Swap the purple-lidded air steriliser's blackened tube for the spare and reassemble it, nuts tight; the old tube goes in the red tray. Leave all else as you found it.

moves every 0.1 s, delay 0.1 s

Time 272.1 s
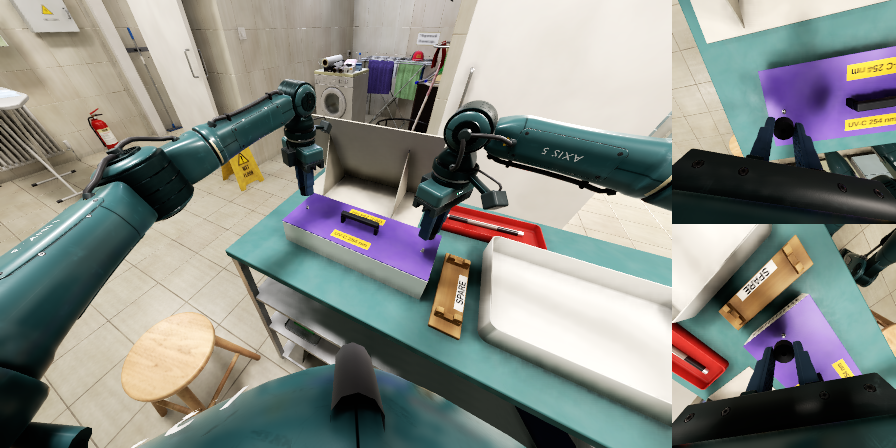C541 R551584330500600500417500444026e609532283 L480584370500600499561500421026e437540311

R500523500 L501523500e498509499
R499516499 L501516499e498506499
R499511499e499501501 L500511500e498503499
R500505500 L500506500e500503500
R500501500 L500501500e500501500
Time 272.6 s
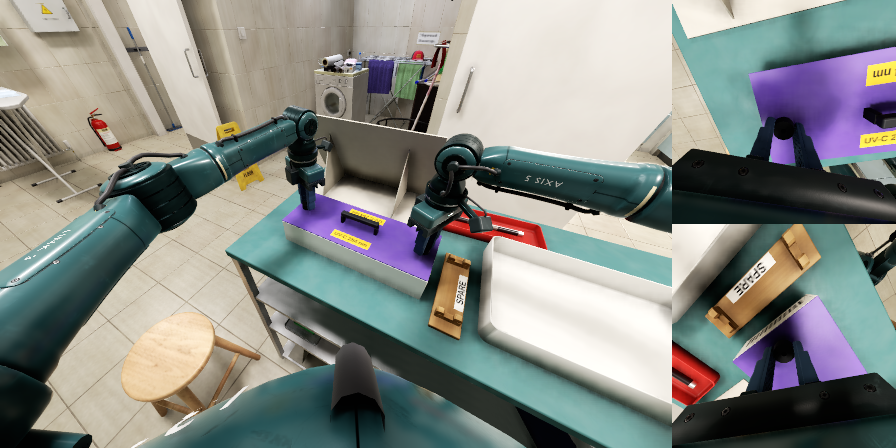C541 R551593330500600500417500444026e609536283 L481594370500600499561500421026e436545310

hold
hold
L500501500
L500502500
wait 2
R500501500500522500500 L500502500500523500500
R500501500500545500500 L500502500500546500500
R500501500500553500500 L500502500500554500500
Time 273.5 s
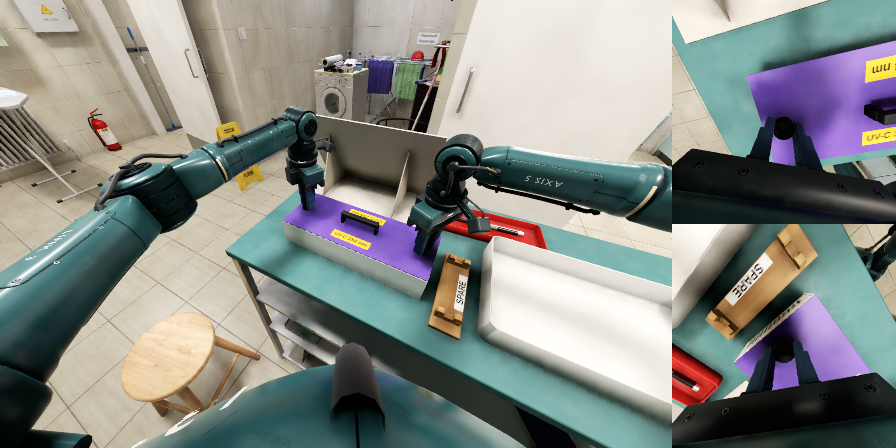C541 R551593330500600500411500455026e609536283 L481594370500600500549500413026e436545311

R500501500500552500500 L500502500500554500500
R500501500500553500500e500497500 L499502501500556500500e499496501
R500501500500553500500 L499502501500555501500
R500501500500553500500 L499502502500554501504
R500501500499553500500 L499502502500555501500
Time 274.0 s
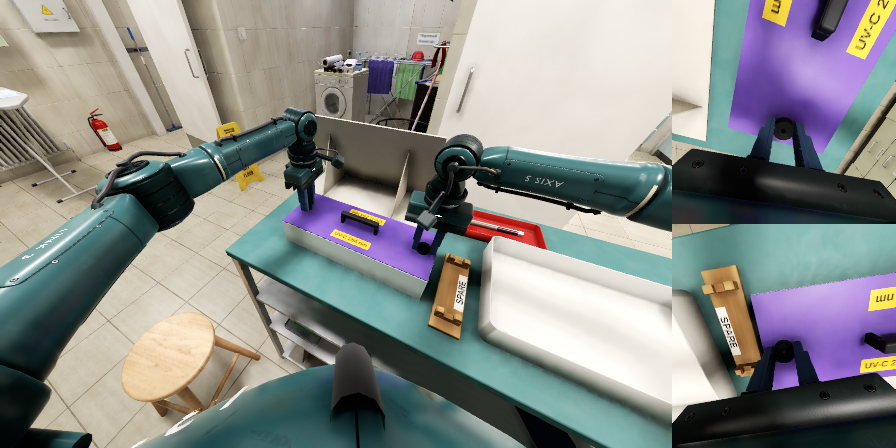C541 R551594330500600501410500544026e609535283 L481594370500600499459500409026e435544311

R500501500499553500500 L500502502500555500500
R500501500500553500500e500497500 L500502503500555500500e500496500
R500501500500553500500 L500502503500555500500
R500501500500553500500 L501502503501555500500
R500501500500552500500 L501502503501555500500
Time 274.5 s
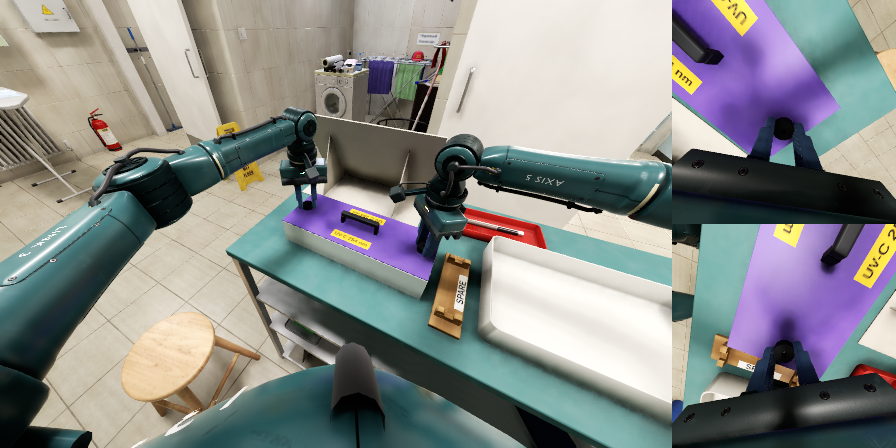C541 R551593330500600501500499600026e609535283 L480594370500600499400500499025e435543311

R500501500499553500500 L502502503501556500500
R500501500500553500500e499497500 L502502503501555500500e501497500
R500501500500553500500 L503502503500555500500
R500501500500552500500 L503502503500555500500
R500501500500552500500 L503502502501555500500
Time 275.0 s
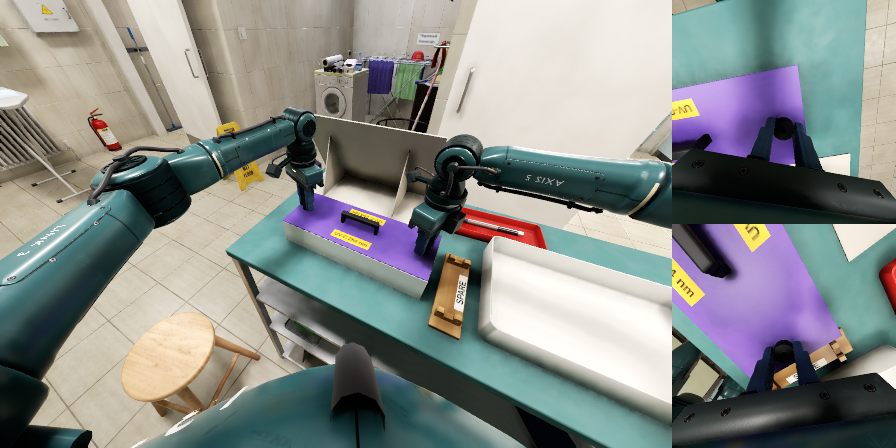C541 R551594330500600501585500553026e609534283 L480594370500600499449501586025e435543311

R500501500499553500500 L503502502501555499500
R500501500500553500500e499497500 L504502501500555499500e500498499
R500501500500553500500 L504502501500555499500e499497499
R500501500500553500500 L504502500500555499500e501499501
R500501501500553500504 L503502500500555500500e500501500
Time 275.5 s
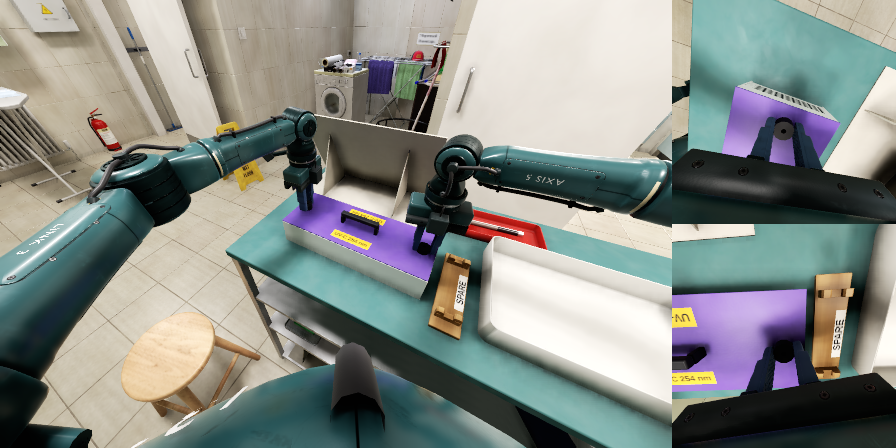C541 R551594330500600500594500466026e609534283 L480594370499600499539501592025e435542311

R500501501500553500500 L503502499499556500500
R501501500500552500500 L503502499499555500500
R501501500500552500500 L502502499499554500500
R501501500500553500500e498497501 L502502499499555500500e500498499
R501501500500549500500 L501502499499552500500
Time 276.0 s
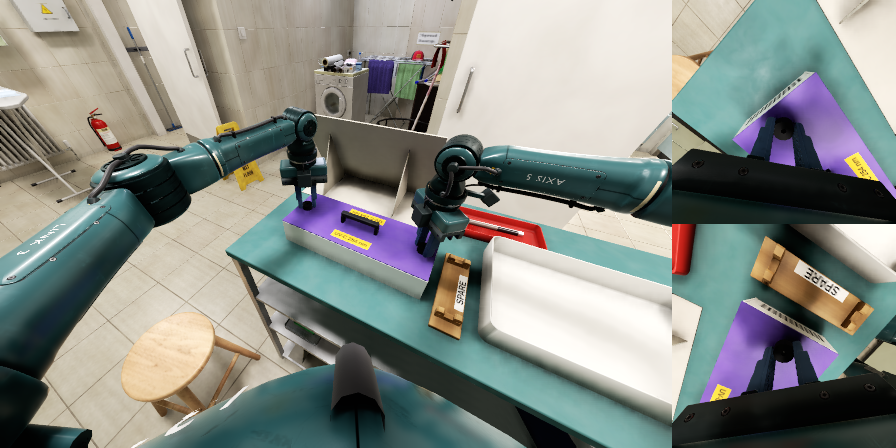C541 R551594330500600500511500401025e609534283 L480594370500600500600500503025e435542311

R501501500500530500500 L501502499499532500500
R501501500500510500500
hold
hold
R501501500500478500510 L500502499499479500510
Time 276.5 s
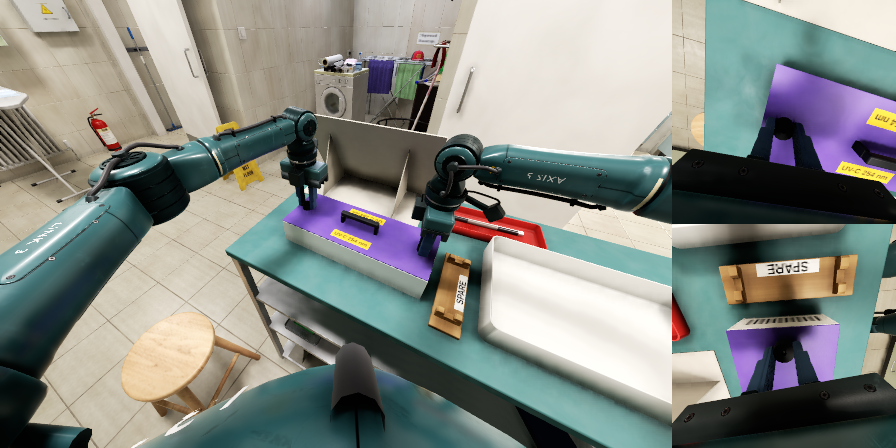C541 R551593330500600500464500407025e609533283 L481594370500600500590500456025e435541311

R501501500500456500500 L500502499499457500500
R500500500500450500500 L500501500500450500500e500500500
R499499500500449500500 L500500500500449500500
R499500500500449500500 L500500500500449500500
R500500501500449500500 L500500500500449500500e500500500
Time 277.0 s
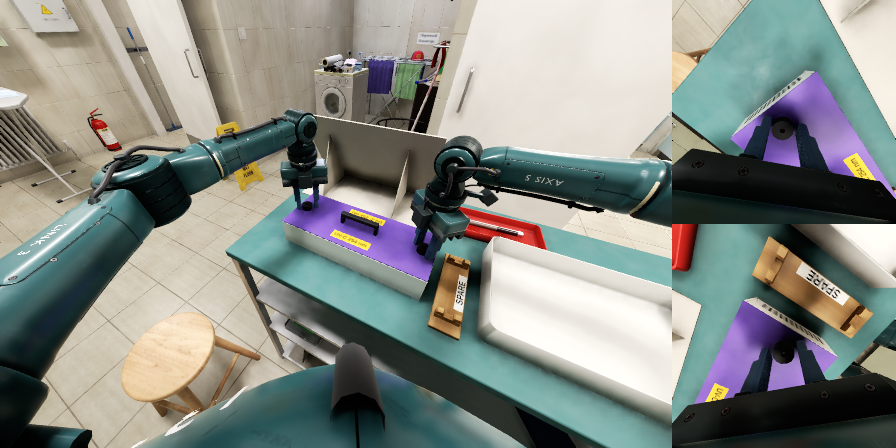C541 R551594330500600500534500406035e609534283 L481595370500600500597500525035e435543311

R500500501500449500500 L500499500500449500500
R500500500500449500500e501498499 L499499500500449500500
R500500500500449501500 L500500500500449500500
R500499500500449501500 L500500500500449500500e499498499
R500500500500449500500 L500500499500449500500
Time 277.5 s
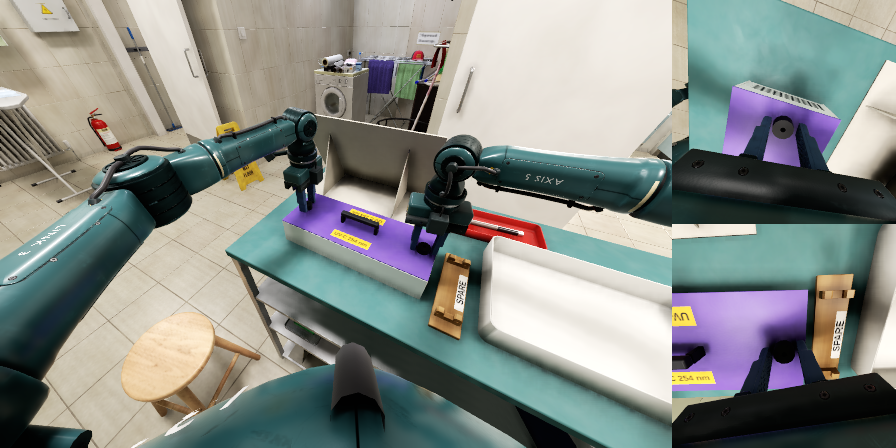C541 R551594330500600500597500477035e609534283 L481594370500600500533500594035e436543311

R500500500500449500500 L499499500500449500500
R500500500500449500500 L499500500500449500500
R500500500500449500500 L500500500500449500500
R500501500500450500500 L501500500500450500500e500499499
R500501500500449500500 L500500500501449500500
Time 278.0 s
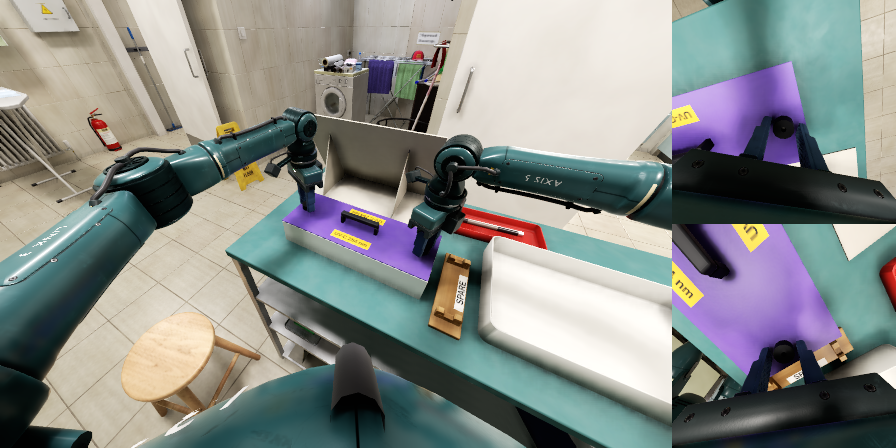C541 R551594330500600500580500561035e609535283 L480594370500600499448500585035e435543311

R500500500500449501500e501498499 L500499500501449500500
R500500500500449501500 L500500500500449499500
R500500500500449500500 L500500500500449499500
R500500500500449500500 L500500500500449500500
R500500500500449500500 L500500500500449500500e499499499
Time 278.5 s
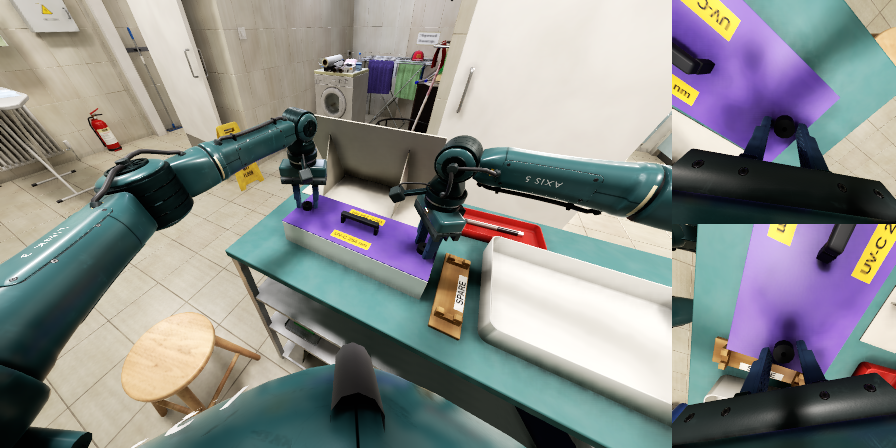C541 R551594330500600500484500599035e609535283 L480594370500600500400500494035e435544311

R500500500500449500500 L500500500500449500500
R500500500500449500500 L500499500500449500500
R500500500500453500500e500499500 L500499500501453499500
R500500500500471500500 L500500500501471500500
R500500500500490500500 L499501500500490500500
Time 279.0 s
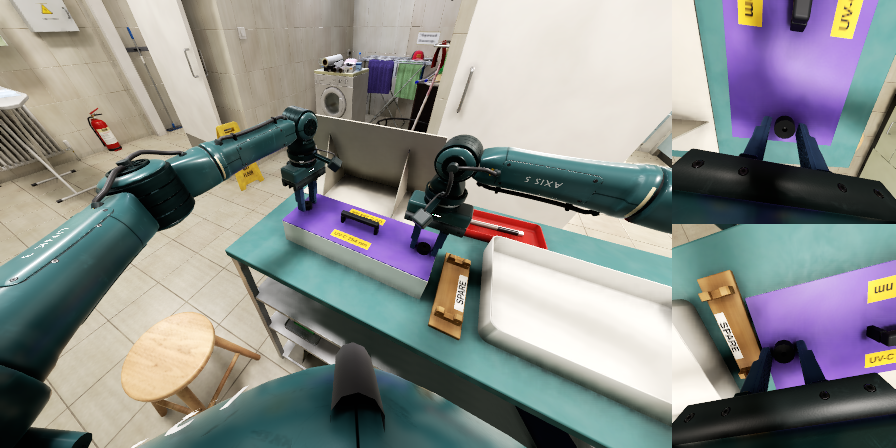C541 R551594330500600500414500551035e609536283 L480594370500600499440499420035e435544310

R500500500 L500501500
hold
R500500500500500500486 L500500500500500500486
R500500500
L500500500
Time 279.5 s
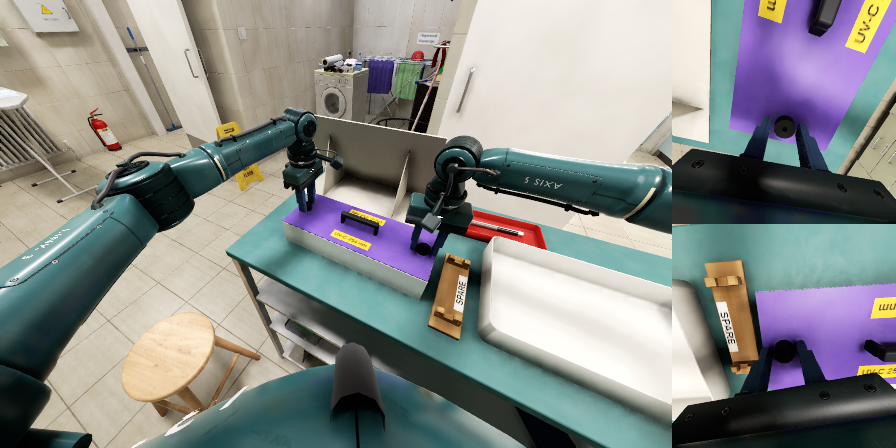C541 R551594330500600500407500536033e609536283 L480594370500600500455500410031e435545310

hold
R500500500500504500500 L500500501500504500500
R500500500500522500493 L500500501500522500493
R500500500500541500504 L500500501500541500504
R500500500500549500500e500498500 L500500501500550500500
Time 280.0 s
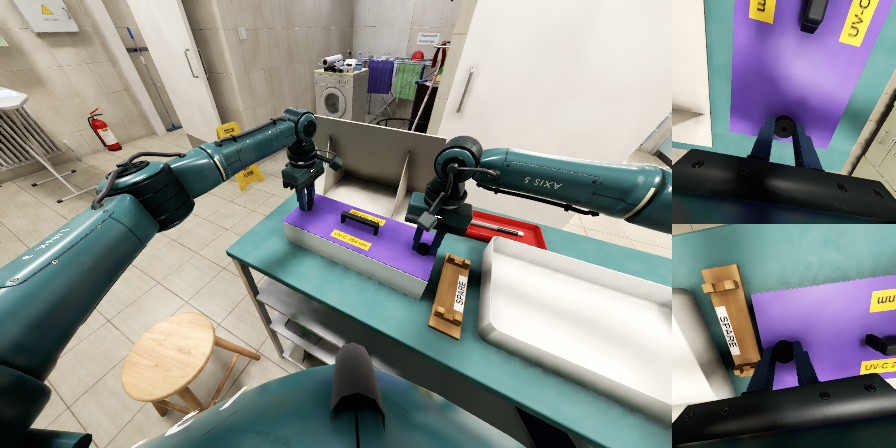C541 R551594330500600500413500549025e609536283 L480594370500600499443499418025e435545311

R500500500500551500500 L500500500500552500500
R500500500500552500500 L500500500500552500500
R500500500500552500500 L500500500500552500500
R500500500500551500500e499497501 L500500500500551500500e499496501
R500500500500551500500 L500500500500552501500
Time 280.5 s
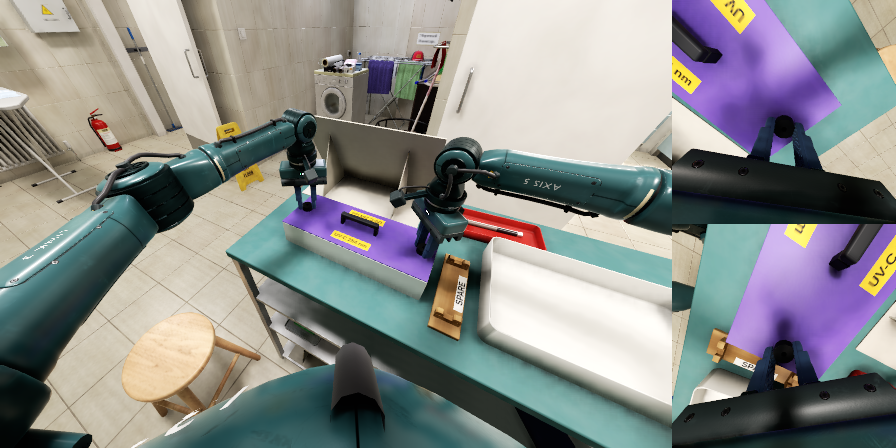C541 R551595330500600500491500600025e609537283 L480595370500600500400500500025e435545310

R500500500500551500500 L500500500500551501500
R500500500500551500500 L500500500500551501500
R500500500500551500500 L500500500500551501500
R500500500500551500500e499496501 L500500500500551501500e501496501
R500500500500551500500 L500500501500552501500
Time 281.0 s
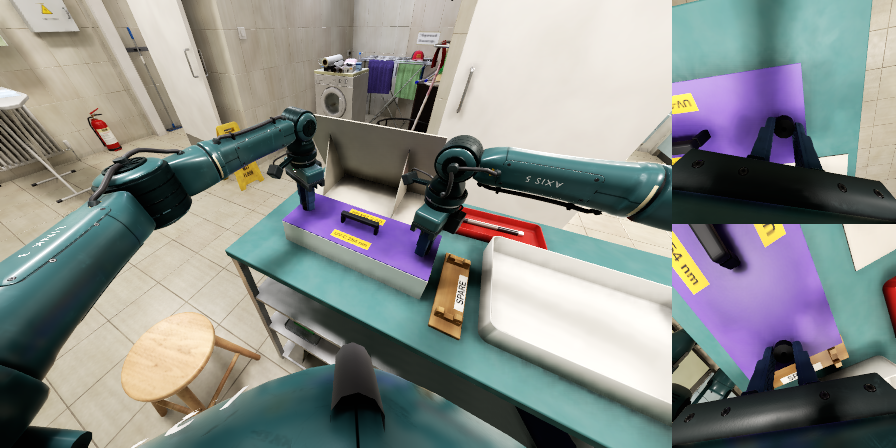C541 R551594330500600500578500563025e609535283 L480594370500600499445501583025e435543311

R500500500500550500500 L500500501500550501500
R500500500500551500500 L499500501500550501500
R500500500500552500500 L499500501500552500500
R500500500500551500500e499497501 L499500501500551500500e500498501
R500500500500550500500 L499500501500550500500
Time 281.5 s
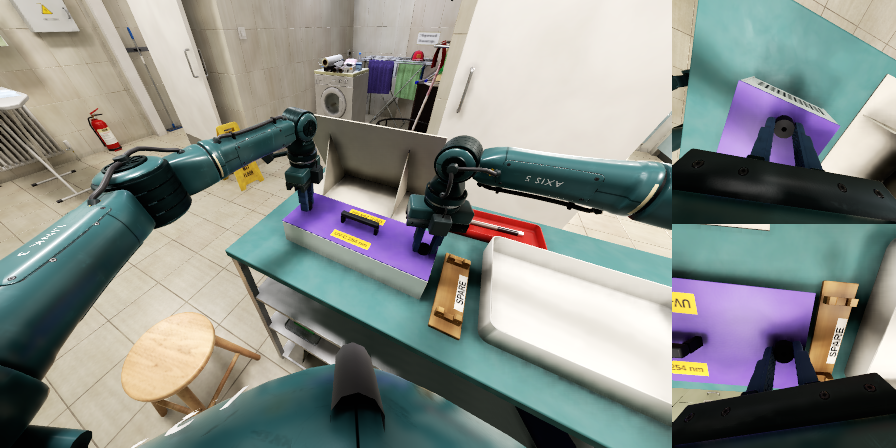C541 R551594330500600501595500470025e609535283 L480594370500600499540501592025e435543311

R500500500500551500500 L500500501500551501500
R500500500500551500500 L500500501500551501500
R500500500500551500500 L500500501500551500500e501496501
R500500500500552500500e498496501 L500500501500552500500
R500500500500551500500 L500500501500551500500
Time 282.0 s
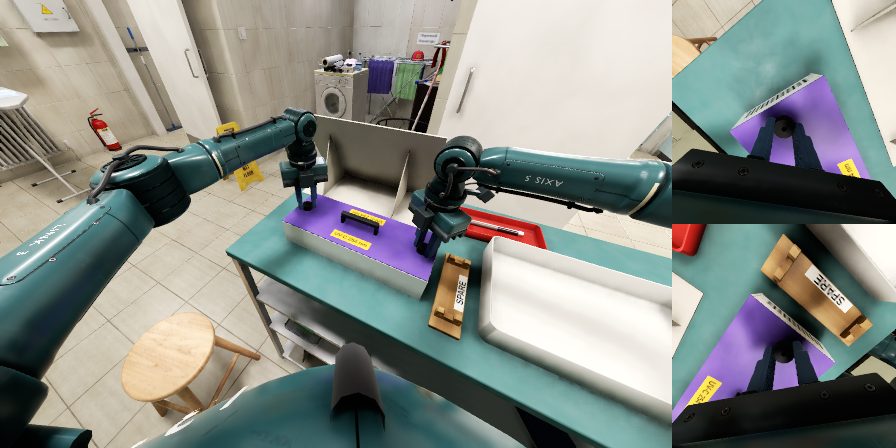C541 R551594330500600500528500404025e609534283 L480594370500600499598500518025e435542311

R500500500500548500500 L500500501500548500500
R500500500500529500500 L500500501500529500500
hold
hold
R500500500500500500500
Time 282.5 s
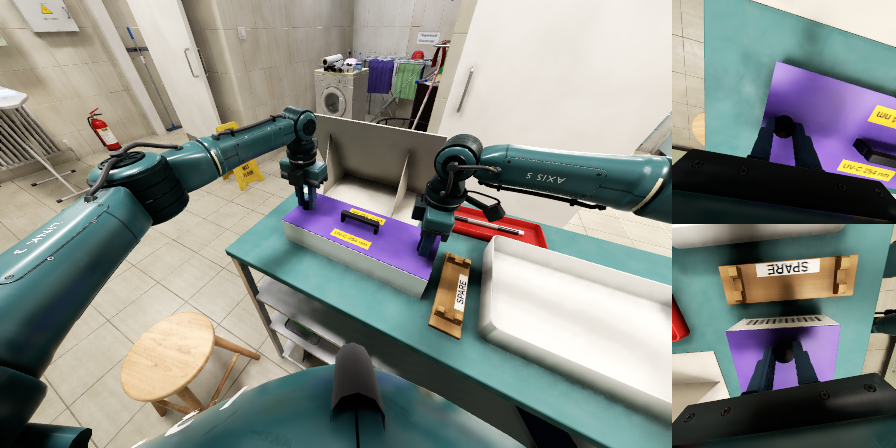C541 R551593330500600500464500407025e609532283 L480594370500600499589500454025e435541311

R500500500500497500510 L500500501500496500510
R500500500500478500500 L500500501500478500500
R500500500500459500500 L500500500500459500500e500497500
R500500500500450500500 L500500500500450500500
R500500500500449500500 L500500500501449500500
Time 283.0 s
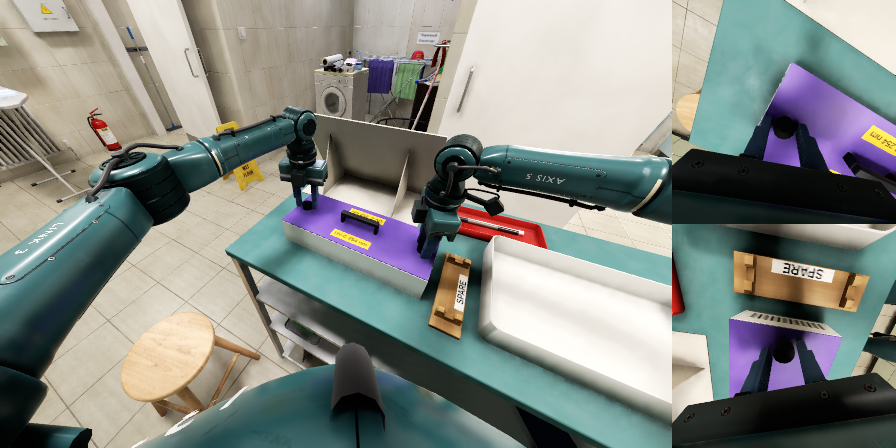C541 R551594330500600500496500400035e609533283 L480594370500600499599500485035e435541311

R500501500500449500500 L500501500500449500500
R500500500500450500500 L500500500500449500500
R500500500500449500500 L501500500500449500500e501498500
R500500500500449500500 L500500500500449500500
R500500500500448500500e501498499 L499500500500448500500
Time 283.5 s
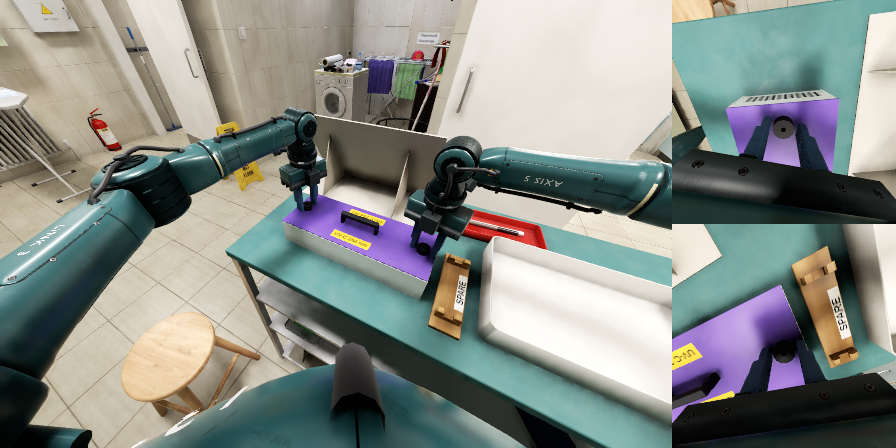C541 R551594330500600500574500433035e609535283 L480594370500600499574500567035e435542311

R500500500500449500500 L500500500500449500500
R500499500500449500500 L500500500501449500500
R500500500500449500500 L500500500501450500500
R500500501500449500500 L500500500500449499500e499499500
R500500500499449500500 L500500500500449499500
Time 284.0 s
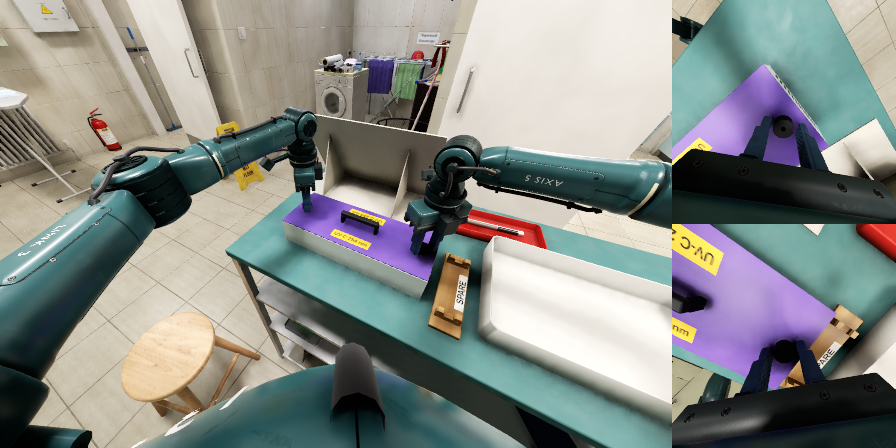C541 R551594330500600500594500534035e609535283 L480594370500600500476500597035e435543311

R500500500499449500500 L500500500500449500500
R500500500500449501500e501499499 L500500500500448500500
R500500500500449501500 L500500500500449500500
R500500500500448500500 L500500500500449499500
R500501500500449500500 L500500500500449499500e499499500
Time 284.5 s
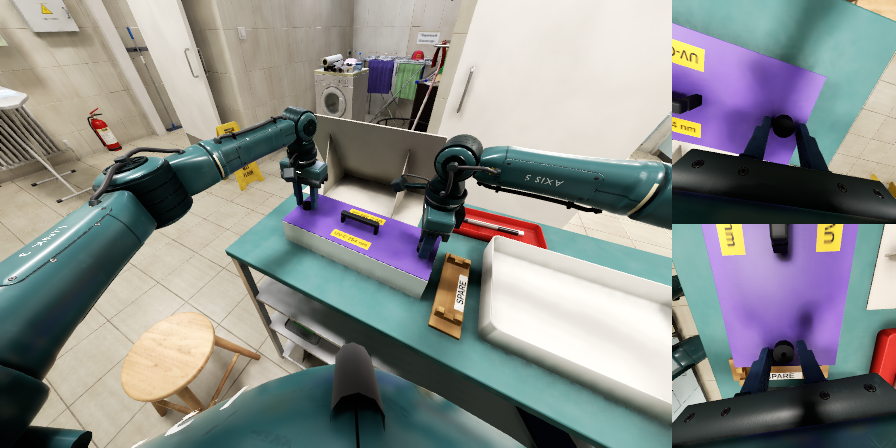C541 R551594330500600500533500594035e609535283 L480594370500600500409500542035e435543311

R500501500500449500500 L500500500500448500500
R500500500500449500500 L500499500500448500500
R500499500500449500500 L500500500500450500500
R500499500500449500500e500499500 L500500500501449500500
R500500500500453500500 L500500500501453500500
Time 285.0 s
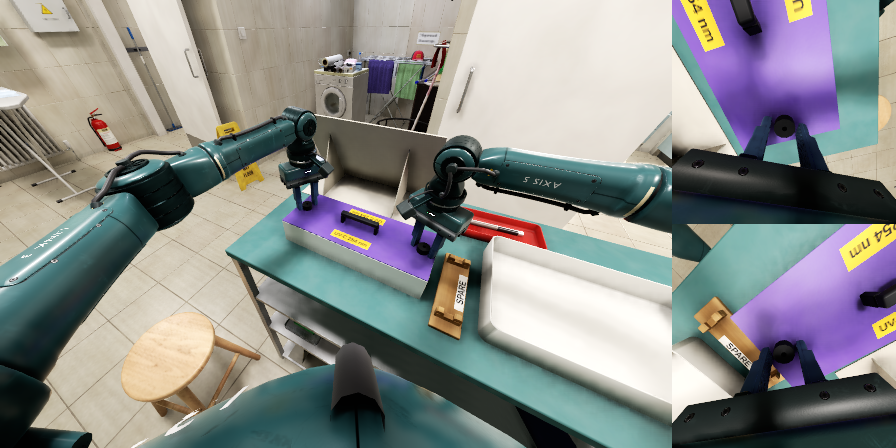C541 R551594330500600500432500573035e609536283 L480594370500600499420499440035e436544311

R500500500500471500500 L500500500500471500500
R500500500500490500500
L500500500500499500500
hold
R500500500500500500486 L500500500500500500486
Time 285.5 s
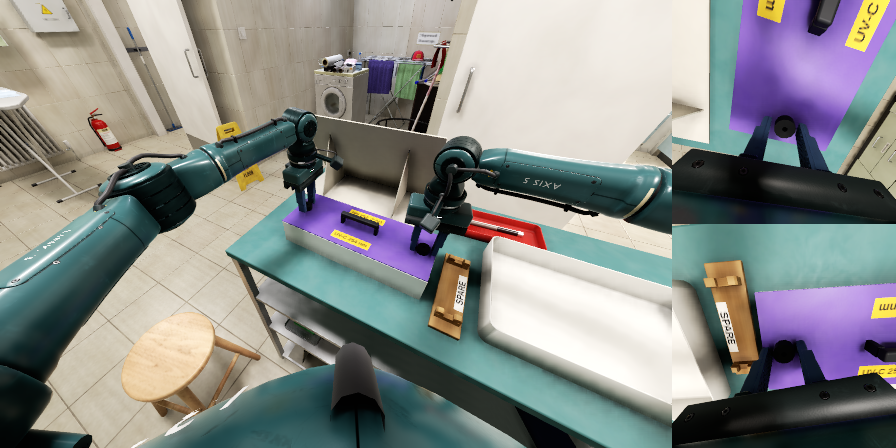C541 R551594330500600500407500536035e609536283 L480595370500600499454499411035e436545310

hold
hold
hold
R500500500500504500500 L501500501500504499500
R500500500500522500493 L501500501500522499493e499497500
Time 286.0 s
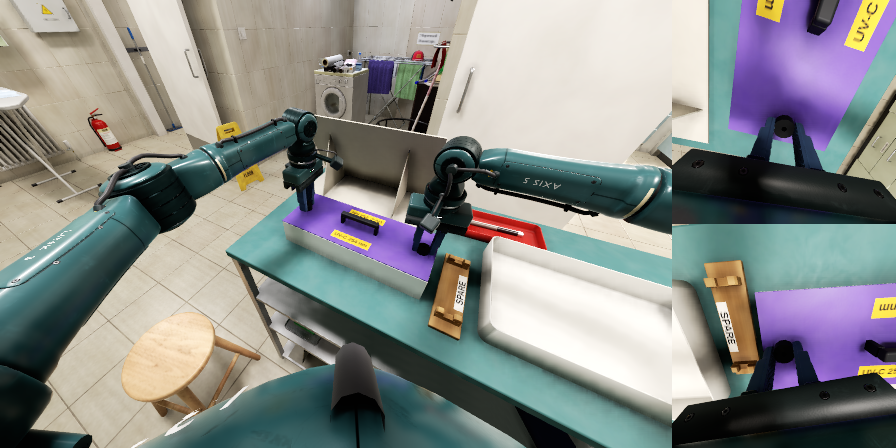C541 R551594330500600500407500537025e609536283 L480595370499600499454499411026e436545311

R500500500500541500504 L500500501500541500504
R500500500500549500500e501497499 L500500501500549500500
R500500500500550500500 L500500500500551500500
R500500500500551500500 L500500500500552500500
R500500500500551500500 L500500500500551500500e500496501
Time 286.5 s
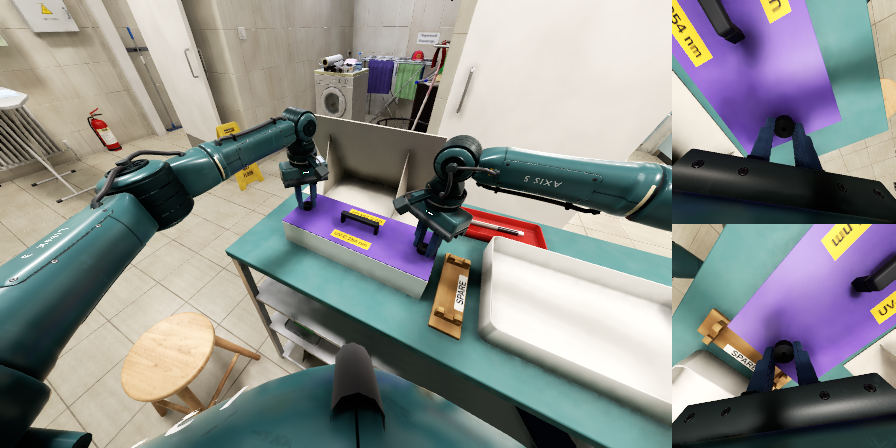C541 R551594330500600500463500593025e609535283 L480594370500600499404500472025e435544310

R500500500500551500500 L500500500500551500500
R500500500500550500500 L500500500500550500500
R500500500500551500500 L500500500500551500500
R500500500500552500500e501497499 L500500500500552500500
R500500500500551500500 L500500500500551501500
